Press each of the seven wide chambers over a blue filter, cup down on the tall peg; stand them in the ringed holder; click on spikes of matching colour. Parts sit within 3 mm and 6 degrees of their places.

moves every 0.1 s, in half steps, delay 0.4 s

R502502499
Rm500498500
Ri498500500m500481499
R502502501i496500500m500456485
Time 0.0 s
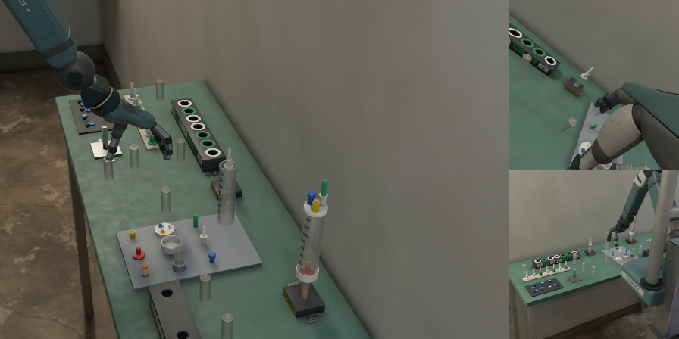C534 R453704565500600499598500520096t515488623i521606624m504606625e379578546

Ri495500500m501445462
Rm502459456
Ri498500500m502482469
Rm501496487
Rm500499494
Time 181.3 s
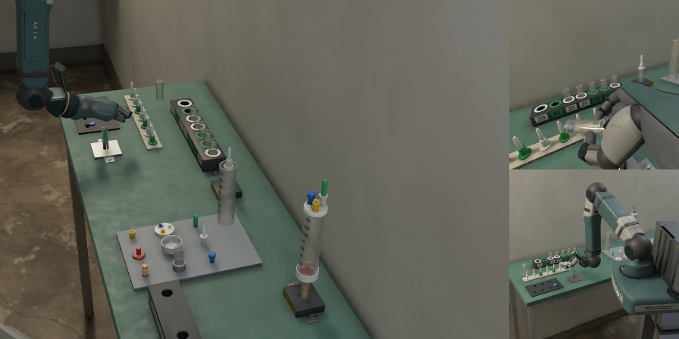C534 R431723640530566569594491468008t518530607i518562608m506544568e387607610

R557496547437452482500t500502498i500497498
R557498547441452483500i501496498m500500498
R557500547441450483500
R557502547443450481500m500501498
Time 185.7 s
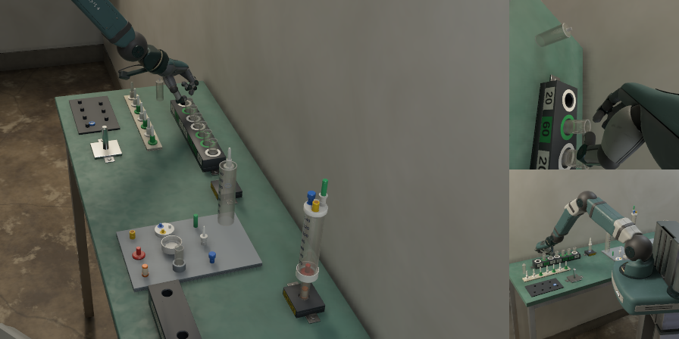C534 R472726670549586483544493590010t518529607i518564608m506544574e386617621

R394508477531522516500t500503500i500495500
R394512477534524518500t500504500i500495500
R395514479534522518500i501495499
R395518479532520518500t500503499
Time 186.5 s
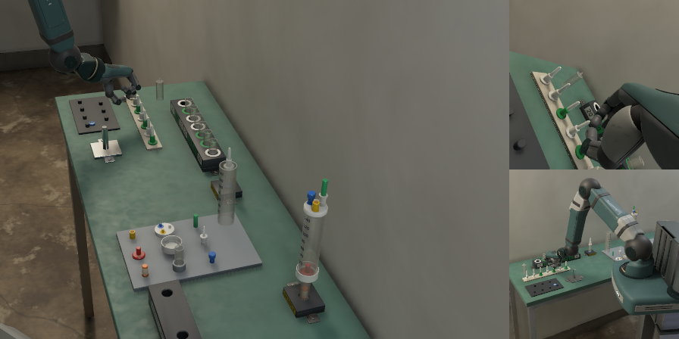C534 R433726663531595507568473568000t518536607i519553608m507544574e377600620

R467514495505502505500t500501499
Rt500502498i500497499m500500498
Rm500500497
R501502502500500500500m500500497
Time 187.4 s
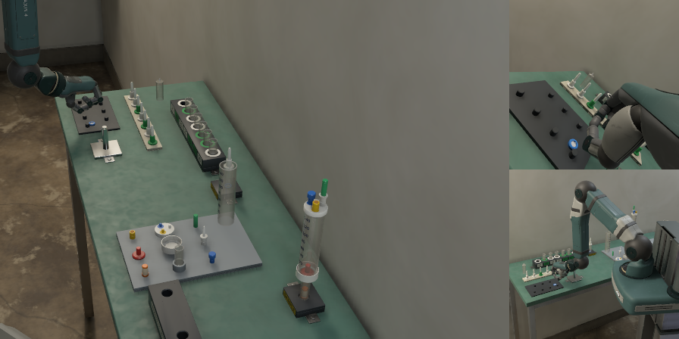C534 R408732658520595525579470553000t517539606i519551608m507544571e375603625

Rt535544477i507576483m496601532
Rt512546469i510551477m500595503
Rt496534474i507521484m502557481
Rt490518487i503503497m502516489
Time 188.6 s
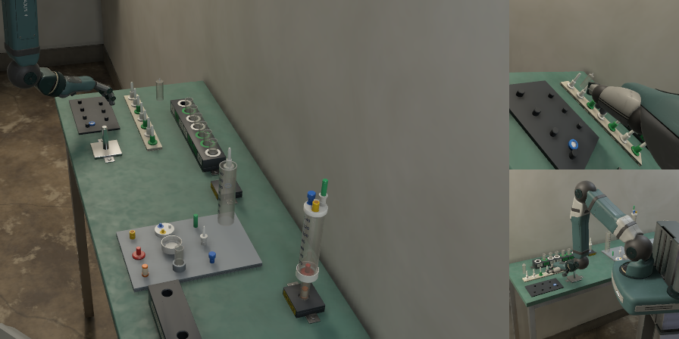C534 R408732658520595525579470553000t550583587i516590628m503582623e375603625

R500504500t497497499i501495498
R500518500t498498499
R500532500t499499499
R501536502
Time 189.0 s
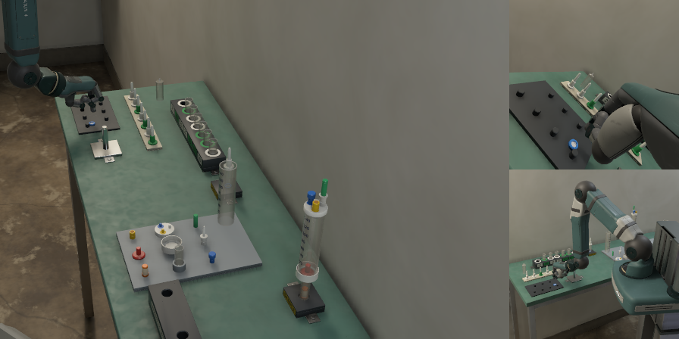C534 R408732658520595525579470553000t524547582i517553626m506544576e375603625

R502530501i499502501
R500522500i499502501
R500516500
R498510507500498500500
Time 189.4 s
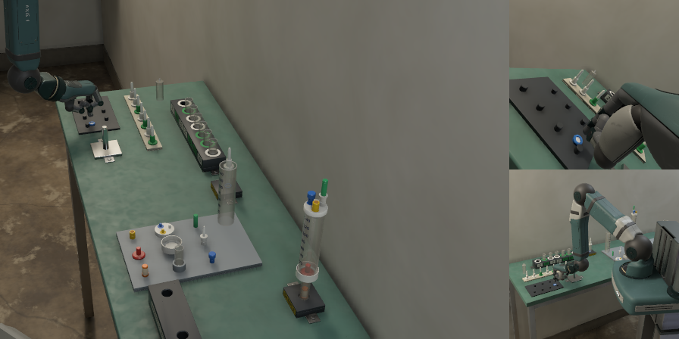C534 R407736658520595525579470553000t521544580i518546624m506543574e376606626

R495506514500496500500
R493502519500496500500
R495500518500496500500
R497486511
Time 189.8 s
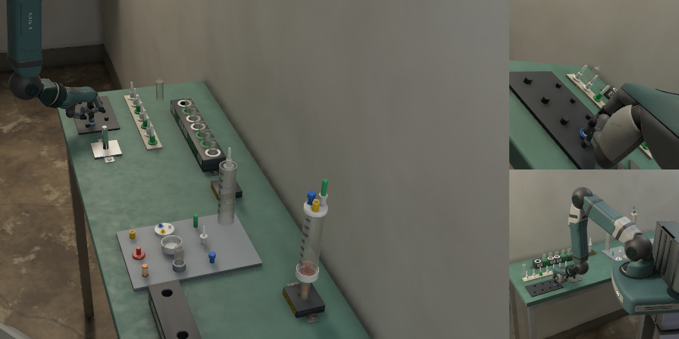C534 R407740658520595525579470554000t521544580i517547624m506543574e378610628

R499472504
R501464502
R501466502
R501480502
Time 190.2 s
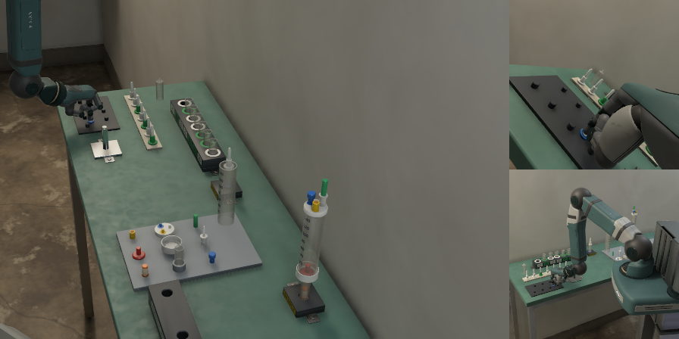C534 R406739661519595525577469556000t521544580i517547624m506543574e377611630

R500494500
hold
hold
Rt500500502i500504501
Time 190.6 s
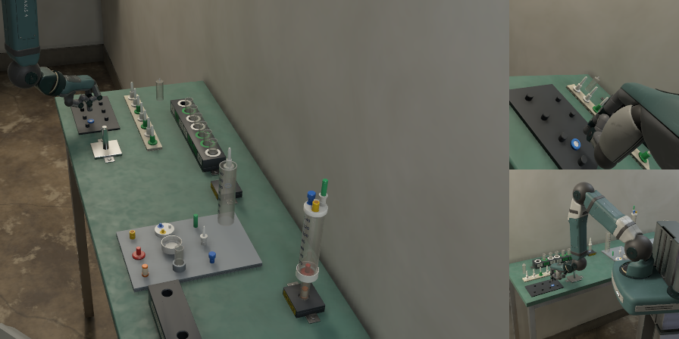C534 R406732662519595525577469556000t521544580i517547624m506543574e374604628

Rt499498517i499512503
Rt497481538i497533504
Rt494458540i497552500
Rt495448525i499544498
Rt497461506
Rt500482499i501513497
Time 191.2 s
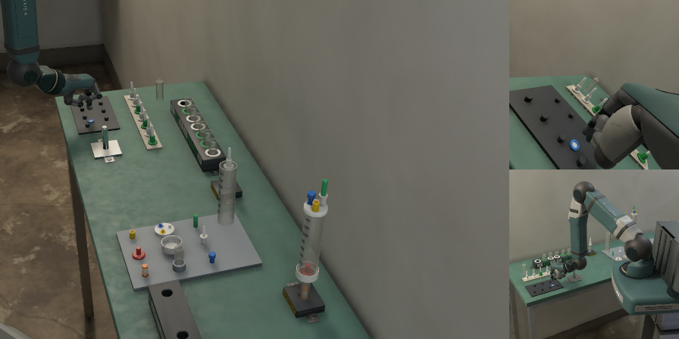C534 R406732662519595525577469556000t521544582i517548624m506543574e373603627

Rt500494498i500508497
hold
Ri500503499
R503502503493498504500t500510501i500490501
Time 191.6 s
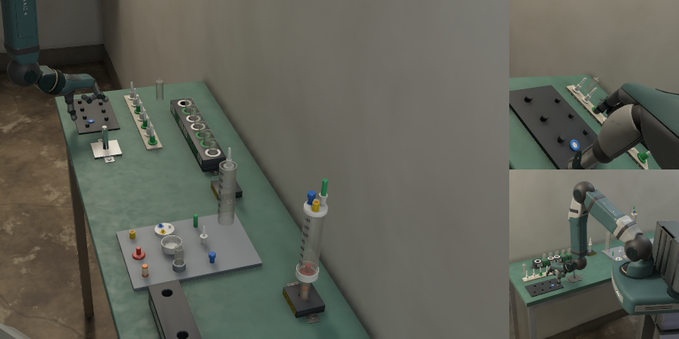C534 R406732662519595525577469556056t515499625i515595627m506543574e373603627

R506506507479494514500t500516500i500488501
R508508508469492523500t500516497i500488498
R506508507464490527500t500512491i500490491
R505506505469490523500t501512484i501488482
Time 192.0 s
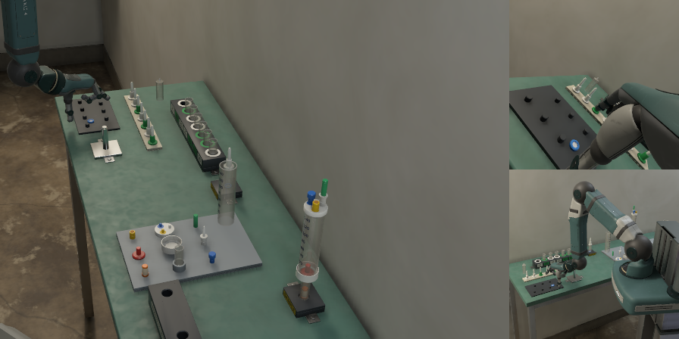C534 R406732662519595525577469556070t515489623i515602625m506543574e373603627

R503504503483494513500t501510486i501490485
R501502502495498504500t501511491i501491491
Rt501511497i501490498
Rt500507499i500495500
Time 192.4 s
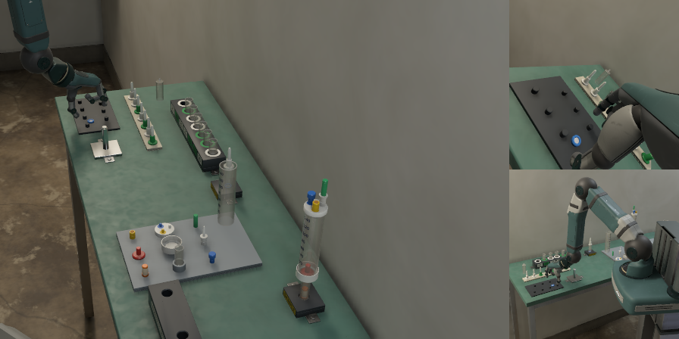C534 R407733662508599511577487562046t515505622i515589624m506543574e371598625

Rt500502500i501495500
Ri500497500
hold
Rt500503500
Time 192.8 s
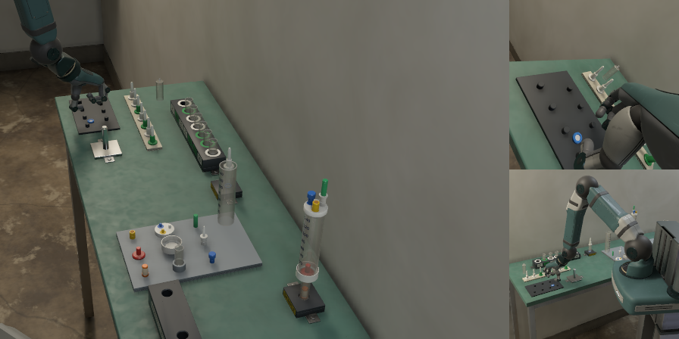C534 R407733663500600500575500566023t517521607i517573608m506543574e370596625

Rt500501499i500498499
Rt500505498i501494498m500500498
Rt500501499i500498499m500501500
Rt501506498i501495498m500500498
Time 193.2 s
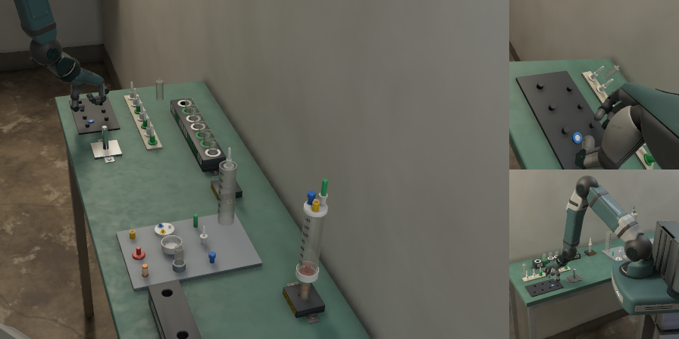C534 R407733662500600500575500566018t517523607i517568608m506543574e370596625

Rt500500501i499503501m500500501
R502510499
R502528499
R500536500
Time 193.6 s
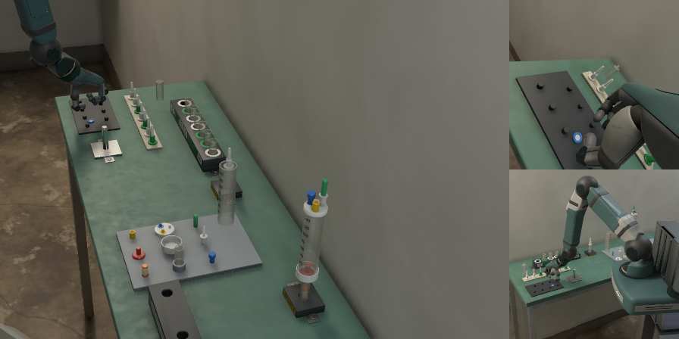C534 R407733662500600500575500566013t517527605i518564607m506544573e370596625

R501524502
hold
hold
hold
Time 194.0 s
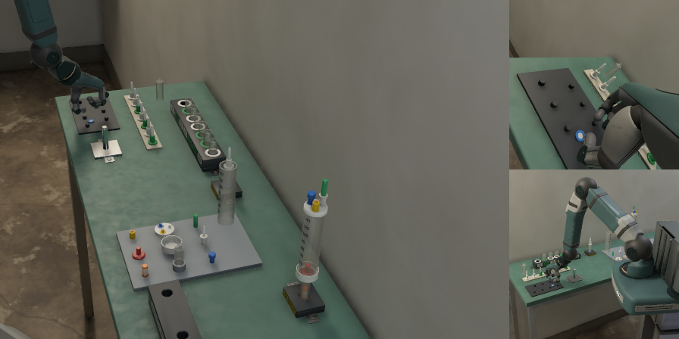C534 R406737662500600500575500566013t517527606i517567608m506543574e371598626

hold
R501516498
R501530496
R501532498
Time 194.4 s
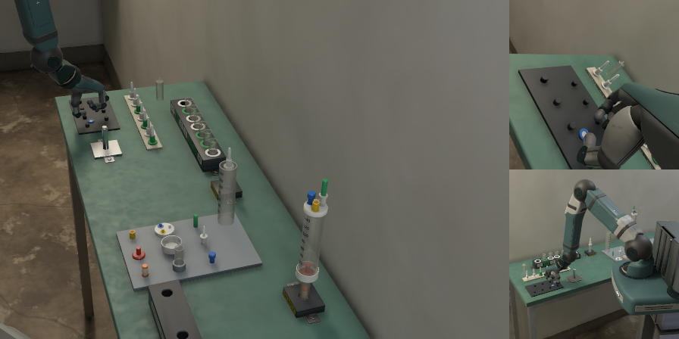C534 R406738662500600500575500566014t517527606i517567608m506543574e372601627

R502526501
hold
R500506500
hold
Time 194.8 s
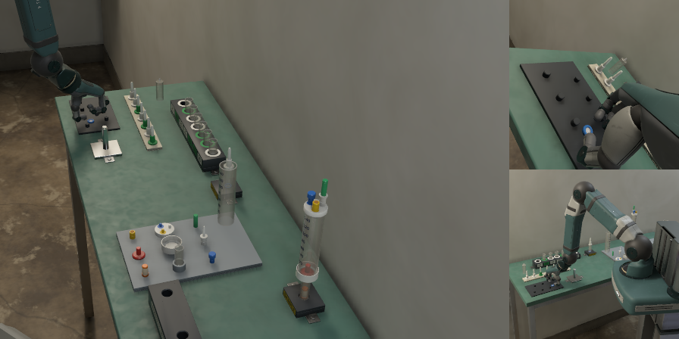C534 R406742662500600500575500566014t517527606i517567608m506543574e373603627

Rt501505500i501495500
hold
Ri501495500
Rt500502500i500495500
Ri500495500
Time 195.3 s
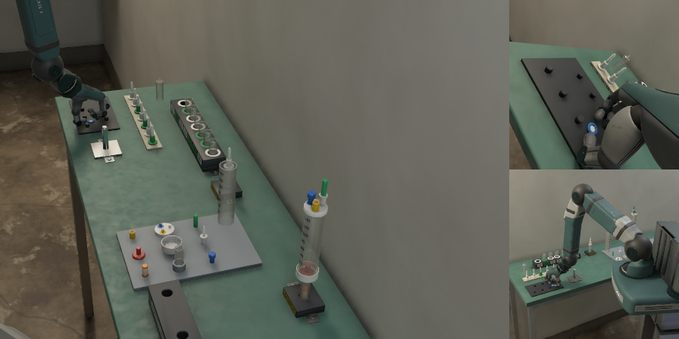C534 R407744662500600500575500566014t517527606i517567608m506543574e374606629

Rt500501500i500495500
Rt500499499i500499499
Rt500502498i500498498m500500498
Rt500505497i501496497m500500497
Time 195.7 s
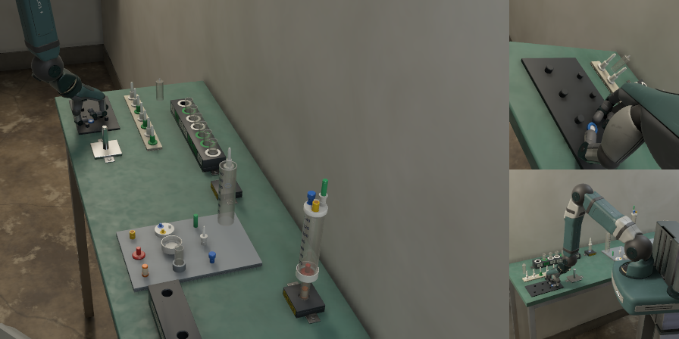C534 R407744662500600500575500566006t518532606i518561608m506543574e374606629

Rm500500497
R502490499t500505498i501494498m500500497
R502470499m500500497
R509448487500504500500i501493497m500500497
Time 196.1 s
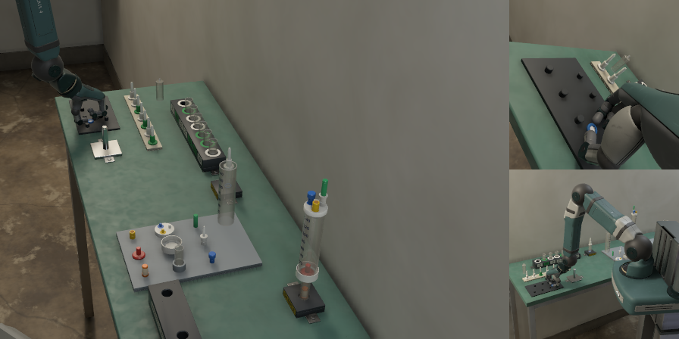C534 R407744662500600500575500566006t518531606i518560608m506543573e374606629

R518430466500510500500m500500497
R531430440500516500500
R542446418500522500500m500500497
R548466404498526501500
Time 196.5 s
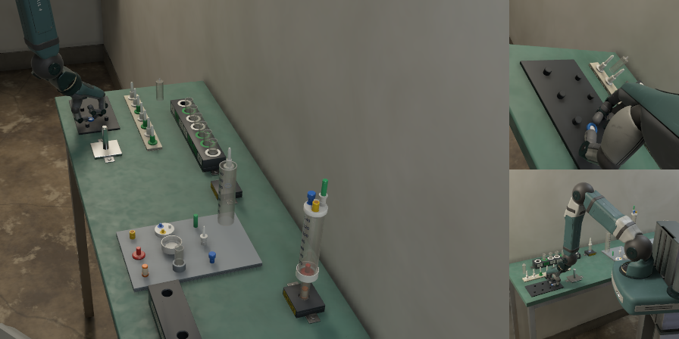C534 R407742662500600500575500566005t518532607i518560608m506543569e373603628

R552482396498528501500
R550494403498526501500m500501498
R540504420498520501500
R527508447498514501500
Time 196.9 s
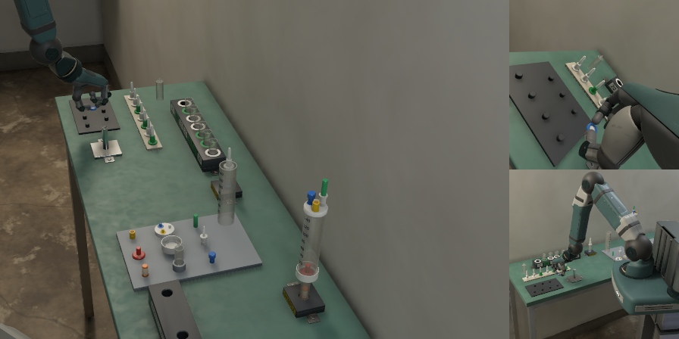C534 R411729653500600500580500560005t518532607i518560608m506543566e371591617

R515506473
hold
hold
hold
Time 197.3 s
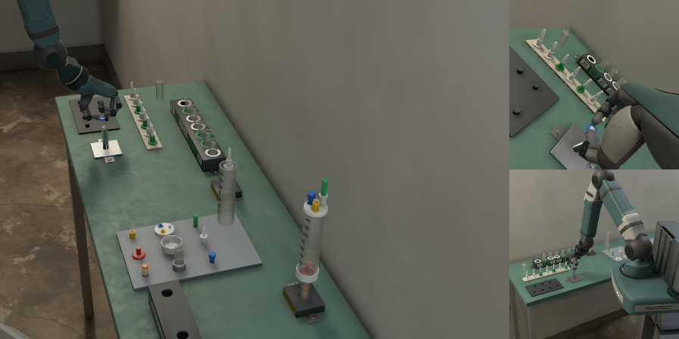C534 R421726632499600500590500543005t518532607i518560608m506544563e375589606

hold
R501508502
R501512502
R501514502
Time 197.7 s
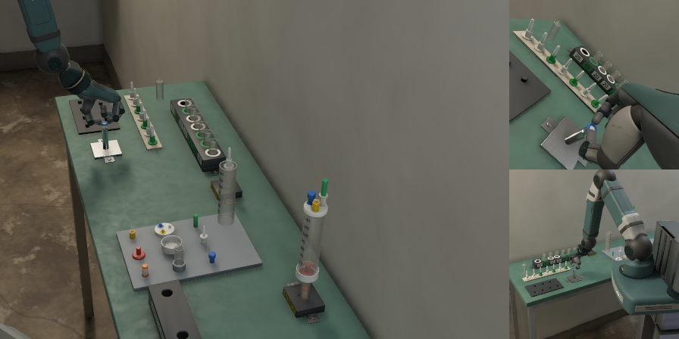C534 R423726629499600500592501540005t518532607i518560608m506544563e376589604

R501512502t500504498i501495498
Rt500501499i500498499
Rt500499500i500501500
Rt500496500i500504500
Rt500494500i500506500
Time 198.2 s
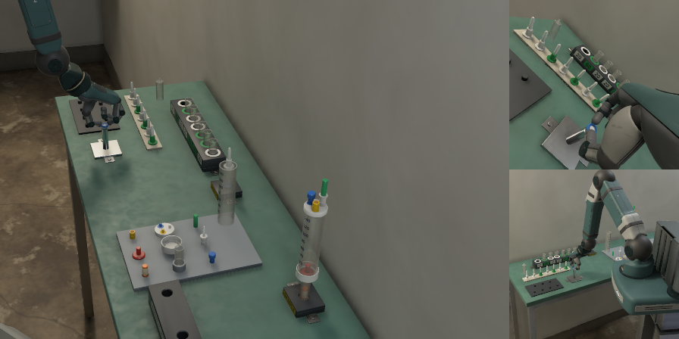C534 R423727629499600500592501540005t518532607i518560608m506544563e377590605

R502502499t500494501i499508500m500499505
Rt499497500i499505500m500500506
Rm500500506
Rm500500506
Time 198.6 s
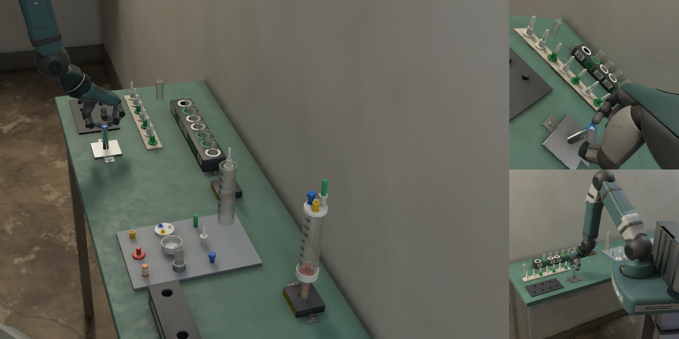C534 R423728629499600500592501540007t518531607i518561608m506544563e377591605

Ri500500499m500499505
hold
Rm500500502
hold
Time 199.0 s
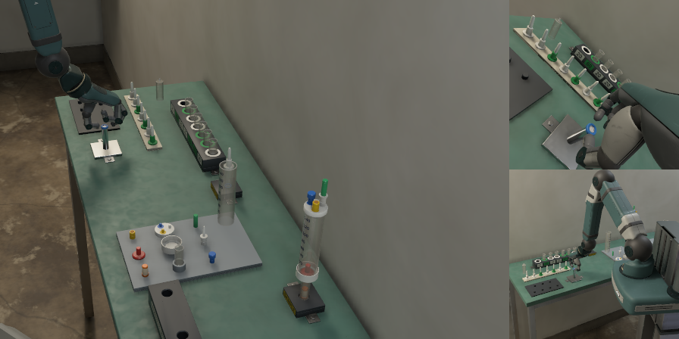C534 R423728629499600500592501540016t517525607i517568608m506544569e377591605

R501500502t500499500i500502500
R503490510500498500500
R508482523500496500500i500501500
R520482550500492500500
R530486579500486500500
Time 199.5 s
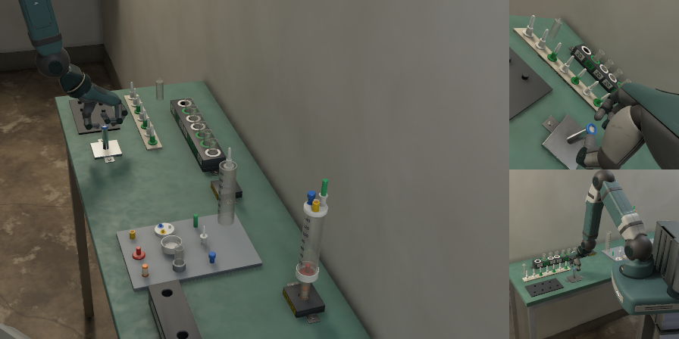C534 R423728629499600500592501540016t517525607i517568607m506543574e377591605

R535492598500484500500
R538498606500484500500
R538502608502484499500
R538502608502486499500
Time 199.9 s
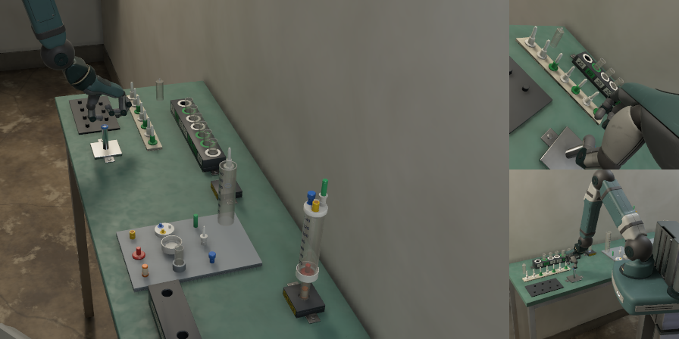C534 R425725636499600500590501544017t517525607i517570607m506543574e375589606

R536504608502486499500
R536504608502488499500
R538506608502488499500
R538508608500488500500
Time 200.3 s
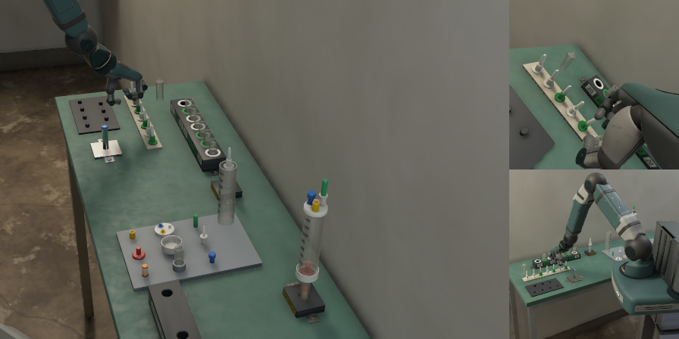C534 R433724657499600500584501554017t517525607i517570607m506543574e375594614

R538510606502490499500
R535512602502490499500
R530512585501492498500
R522510564501494498500
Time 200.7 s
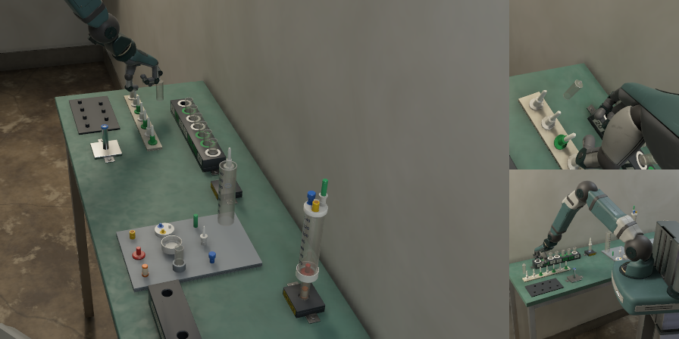C534 R441725679499600500579501561017t517525607i517570607m506543574e377603623

R512506534
R503504512
hold
hold
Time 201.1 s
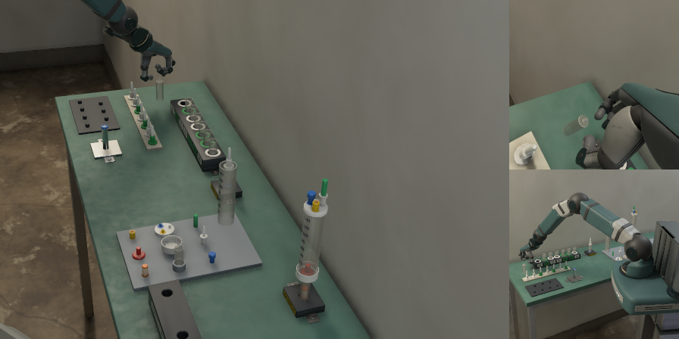C534 R448727699500600499575501566017t517525607i517570607m506543574e378617632

hold
R502516501
R502530501
R500538500
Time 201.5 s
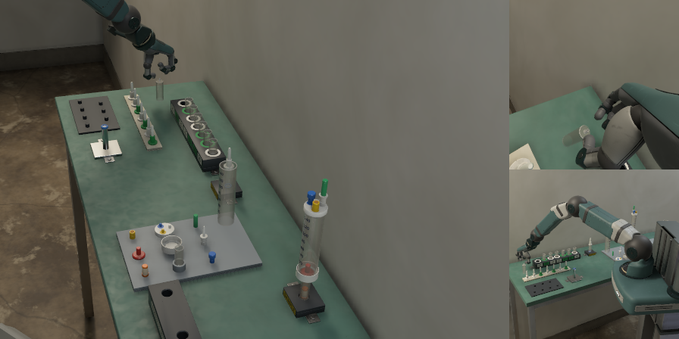C534 R449727701500600500574500567017t517525607i517570607m506543574e379620633

R500534500
R500522500
hold
hold
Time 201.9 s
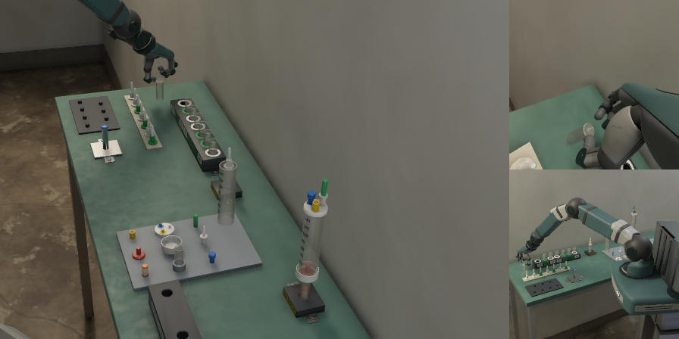C534 R449731701500600500575500567017t517525607i517570607m506543574e379622634

Rt501505499i501495500
hold
Rt500504500i500495500
Rt500502500i500495500
Ri500495500
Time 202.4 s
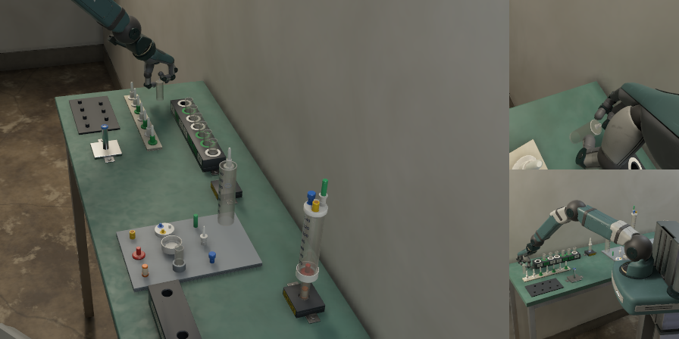C534 R449734701500600500575500567017t517525607i517569607m506543574e380626634

Ri500498500
Rt500499499i500499499
Rt500502498i500498498m500500497
R502500499t500504498i501496497
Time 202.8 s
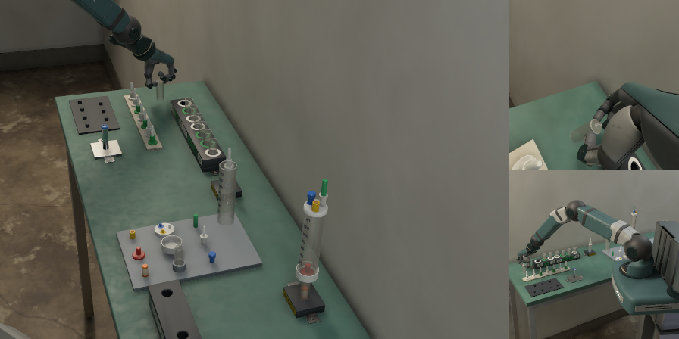C534 R449734701500600500575500567009t517529606i518563608m506543574e380625634

R502484499i501496498m500500497
R498466494t501504499i501495499m500500497
R492444477500502500500i501494499m500500497
R484434457500504500500m500500497
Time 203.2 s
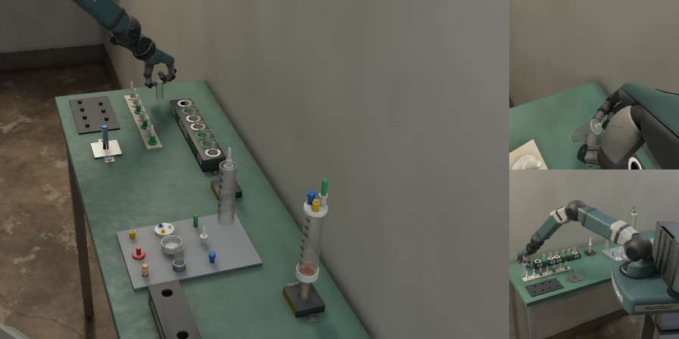C534 R449734701500600500575500567009t517529605i518562607m506543573e380625634

R478436436501506502500t500504498i501494497m500500497
R471448419499508502500
R468460407498508501500m500500497
R466470401498510501500
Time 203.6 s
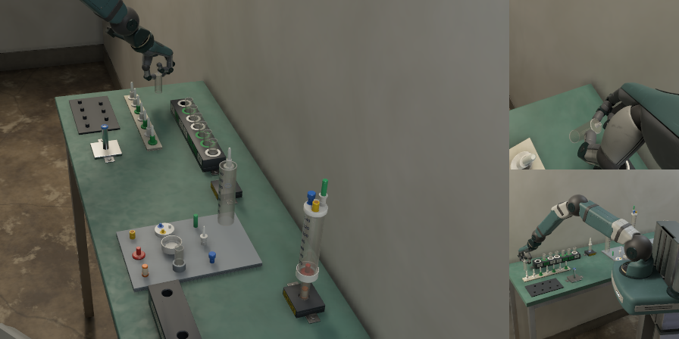C534 R448726698500600500575500566007t518531606i518562608m506543569e379619633

R466478399498510501500
R466484399498512501500m500501498
R466490399499512502500
R465494398499514502500
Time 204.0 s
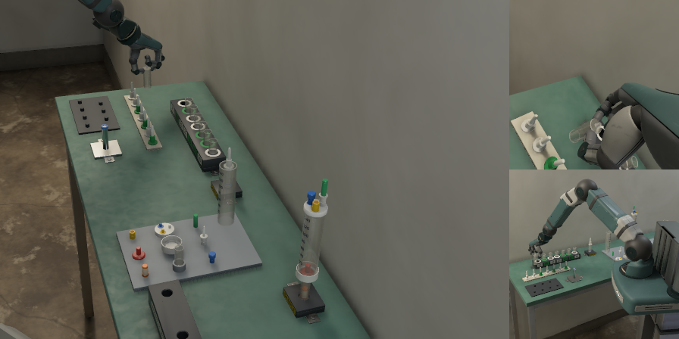C534 R442715681500600500579499562007t518531606i518562608m506544565e374601624

R465498396498514501500
R465500396500514500500
R467504397500516500500
R468508401498516501500
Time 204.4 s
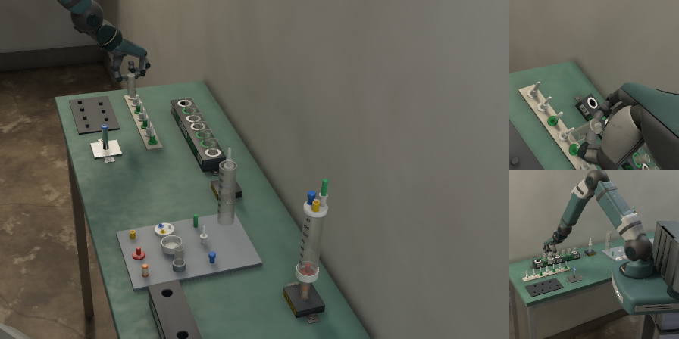C534 R434712661500600500584500555008t518531606i518562608m506544563e370589614

R473512418498514501500
R481512439498510501500
R493508467
hold
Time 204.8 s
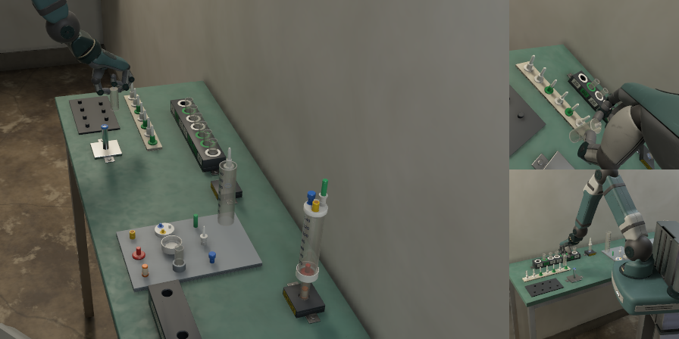C534 R426711639500600501589499545008t518531606i518562608m506545563e367582605

hold
hold
hold
R500502500
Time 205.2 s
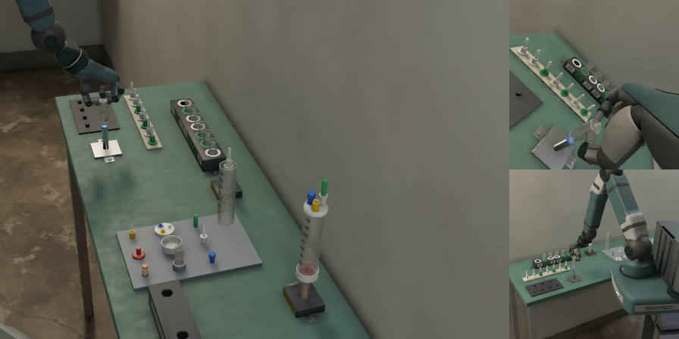C534 R423713629500600500592499540008t518531606i518562608m506545563e366580600

R500506500t500508496i502490495
R502514499498498501500t500512494i502486492
R502520499
R502520499t501514493i503485492
R502522499
R500528500
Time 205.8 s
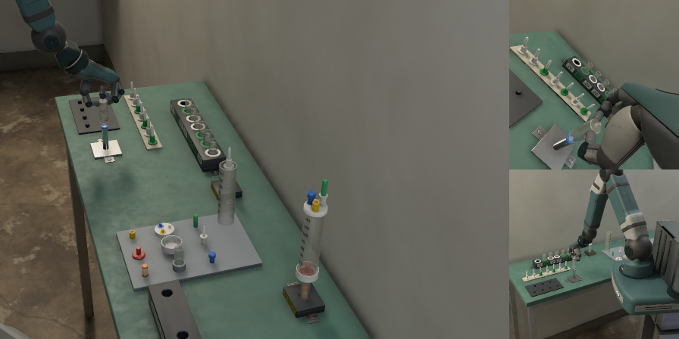C534 R423713629500600500592500540008t518531606i518562608m506545563e367580600

R500540500
R501552502
R502554499
R502546499
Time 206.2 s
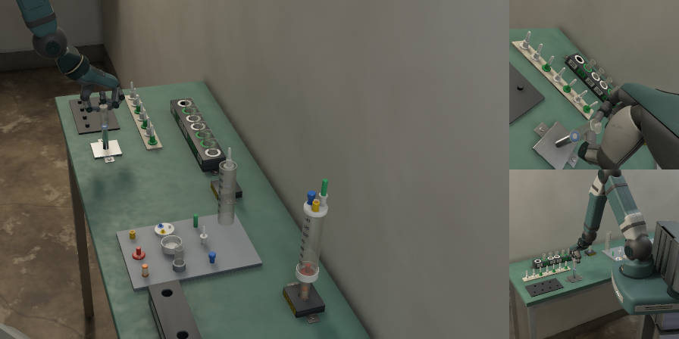C534 R423717628500600499591500541008t518531606i518562608m506545563e369582601

R500530500t500507497i501492496
Rt499500500i500499500
Rt500498500i500502500
Rt500495501i500504500
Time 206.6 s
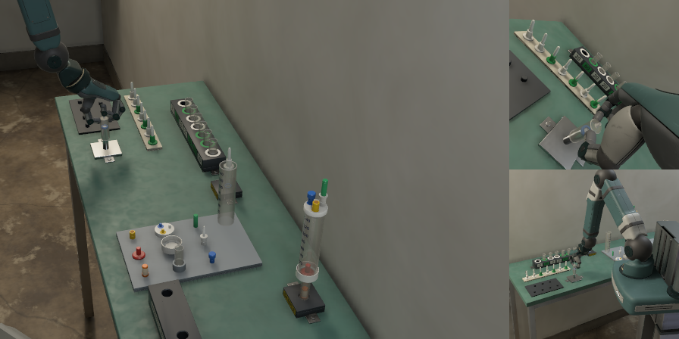C534 R423726629500600499591501541008t518531606i518562608m506545563e376589604

Rt500495500i500505500
Ri499504500m500500501
Rt499499499m500499505
Rm500498507
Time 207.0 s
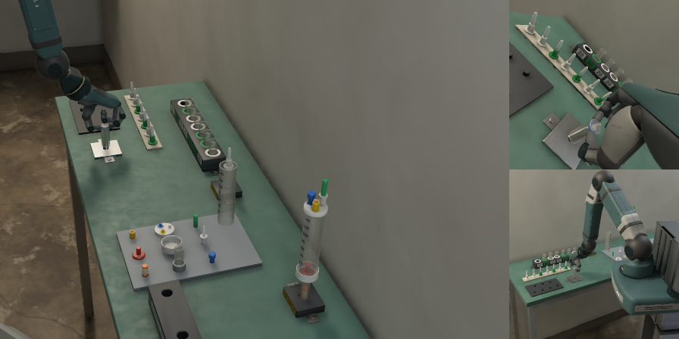C534 R423730628500600499591500541009t518530607i518563608m506545563e378592605

R500494500m500499507
R501480502502502499500m500500506
R501476502t501505500i501494499m500501504
R501486502
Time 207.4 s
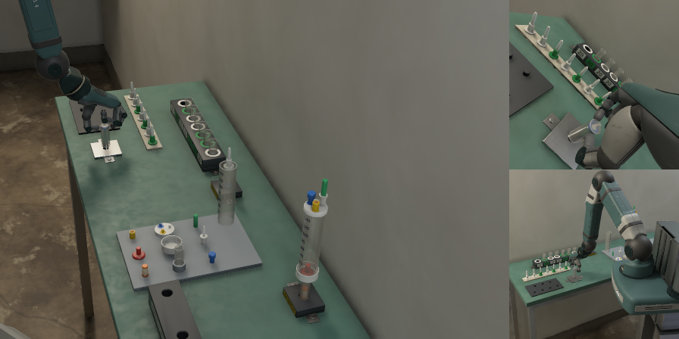C534 R423730628500600499591500541016t518525607i517568608m506544564e378592605

Ri501495500
Rt500502500i500495500m500500501
R502502499
Rt500502500i500498500
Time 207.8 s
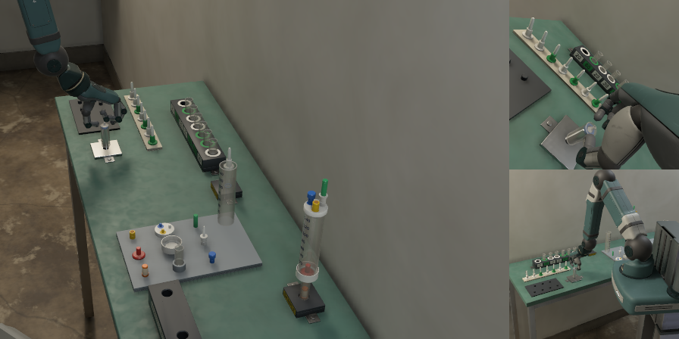C534 R423727629500600500592500540015t517526606i517568608m506543572e376589604

Rt500503500
hold
Rt500502498i501496498m500500499
Rt500501500i500499500m500501500
